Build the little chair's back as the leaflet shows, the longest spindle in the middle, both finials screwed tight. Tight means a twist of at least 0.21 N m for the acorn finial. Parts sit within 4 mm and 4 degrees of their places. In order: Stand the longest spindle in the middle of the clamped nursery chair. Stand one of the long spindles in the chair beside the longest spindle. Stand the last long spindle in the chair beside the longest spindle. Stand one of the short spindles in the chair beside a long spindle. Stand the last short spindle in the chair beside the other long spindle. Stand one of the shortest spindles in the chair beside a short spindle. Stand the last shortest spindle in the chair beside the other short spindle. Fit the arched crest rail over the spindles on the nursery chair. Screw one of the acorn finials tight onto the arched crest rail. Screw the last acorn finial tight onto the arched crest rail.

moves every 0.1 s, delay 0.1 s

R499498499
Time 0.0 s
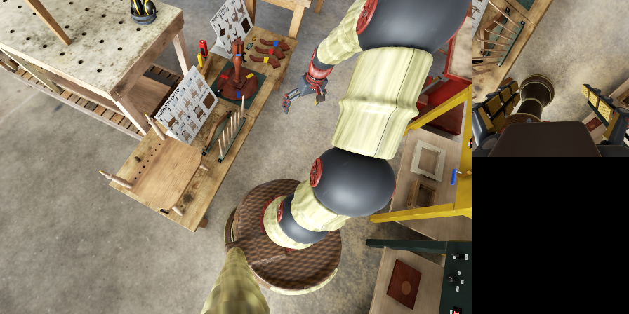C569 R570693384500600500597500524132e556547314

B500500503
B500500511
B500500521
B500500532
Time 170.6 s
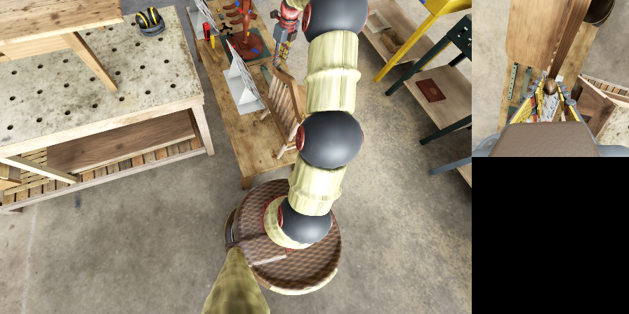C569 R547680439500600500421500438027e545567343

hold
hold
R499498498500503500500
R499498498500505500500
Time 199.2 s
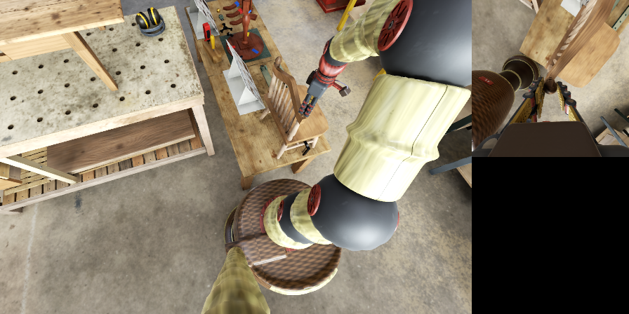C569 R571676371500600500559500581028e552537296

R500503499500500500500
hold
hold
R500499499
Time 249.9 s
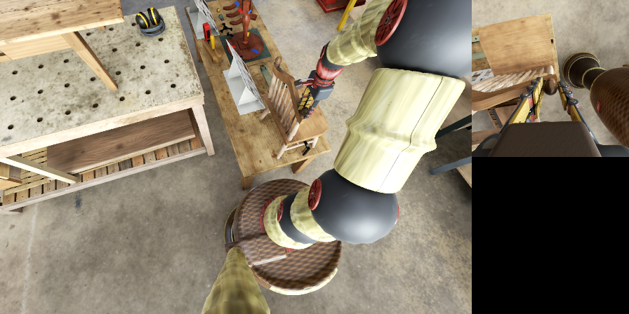C569 R571680372500600500520500402032e553538299

hold
hold
hold
hold
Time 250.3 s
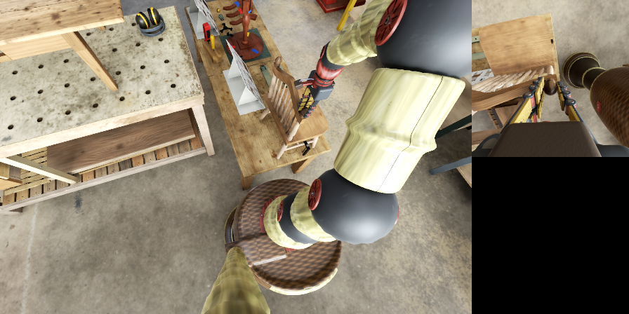C569 R571680372500600500520500402028e553538299

R500499499500512500500
R500499499500534500500
R501499499500551500500
R501499499500557500500
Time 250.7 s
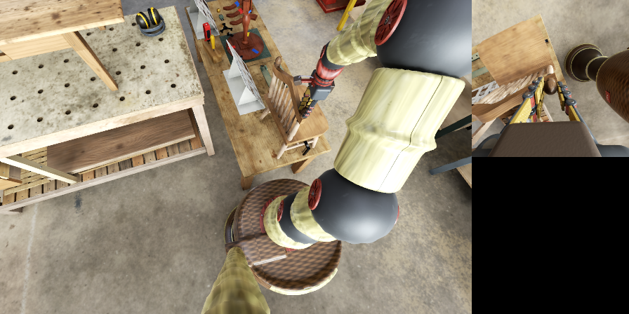C569 R571680372500600500478500402028e553538299

R501498499500557499500
R501498499500557499500
R501498499501545500500
R501498499501523500500
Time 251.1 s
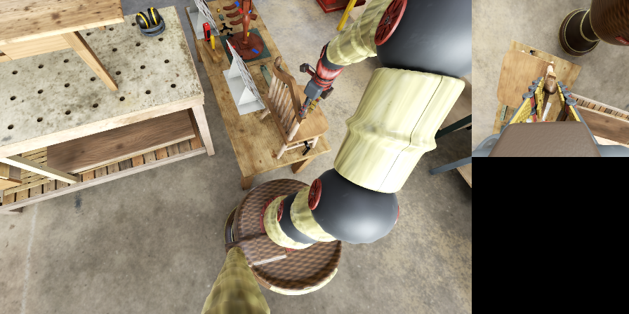C569 R571680372500600500420500440028e553538299

hold
hold
R501498499500504500500
R501498499500509500500
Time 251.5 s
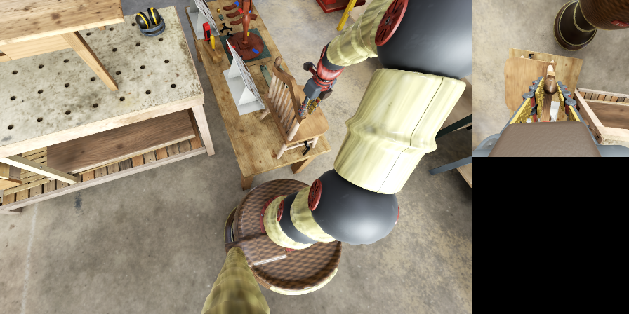C569 R571680372500600500413500450028e553538298

hold
R501498499500503500500
hold
hold
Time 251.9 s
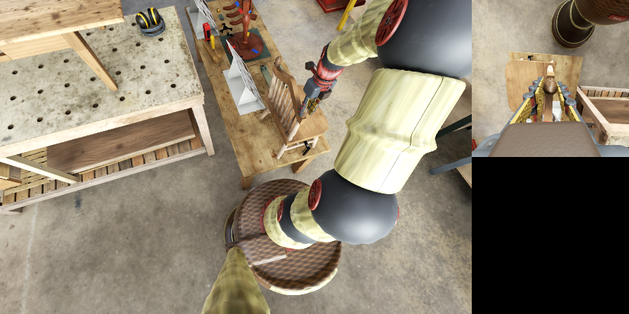C569 R571680372500600500410500457027e553538299

R501498499500505500500
R501498499500509500500
R501498499500508500500
hold
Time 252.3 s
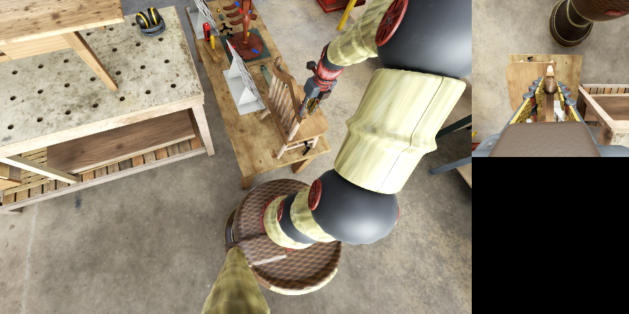C569 R571680372500600500407500464028e553538298

hold
R501498499500505499500
R501498499500509499500
R501498499500507500500
